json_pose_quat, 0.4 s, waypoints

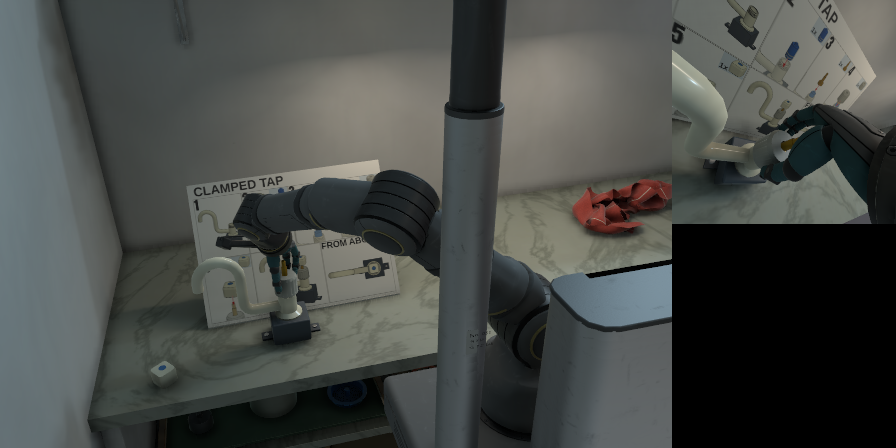R 428 312 131, 0 0 -100, 87 -49 0, 52, tips 12 7 104, 20 71 105, 5 71 106. Base. Camera -541 378 742, 87 -16 -46, -20 -98 -6
{"arm": {"position": [0.428, 0.312, 0.131], "rotation": [0.001, -0.864, -0.504, 0.000], "gripper": 0.052, "thumb": [0.012, 0.007, 0.104], "index": [0.020, 0.071, 0.105], "middle": [0.005, 0.071, 0.106]}, "base": [0.000, 0.000, 0.000]}

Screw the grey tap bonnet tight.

{"arm": {"position": [0.425, 0.313, 0.128], "rotation": [0.000, -0.548, -0.837, 0.005], "gripper": 0.051, "thumb": [0.013, 0.008, 0.104], "index": [0.020, 0.072, 0.105], "middle": [0.005, 0.072, 0.106]}}
